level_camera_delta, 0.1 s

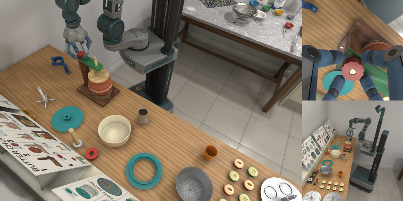R -320 668 816, 0 100 0, 73 0 -68, 46, tips 0 -33 157, 32 0 157, 0 32 157, -32 0 158. Base. Camera 921, 5 79 62, 100 -7 0

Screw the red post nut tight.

R500500500500442500499t500501500i500500500m500500500r500500500 B500500500
